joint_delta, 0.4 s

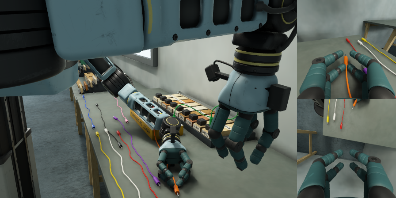R joints 85 76 -81 103 95 -94 2, 441 -365 228, -4 8 -100, 91 42 0, 14, tips 19 -15 131, 19 15 131, -19 15 131, -19 -15 131. L joints 33 18 -72 70 129 -42 -14, 389 -123 26, -10 -96 -26, -99 11 0, 13, tips 19 15 131, 19 -15 131, -19 -9 130, -19 9 130. Torso joints 742. Base. Camera 265 -710 419, 9 96 -27, 100 -10 -2

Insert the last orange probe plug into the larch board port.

R500500500500500500500501t500500501i500500500m500500500r500500500 L504508497517497506513500t500500500i500499500m499509496r498490496 B500500500
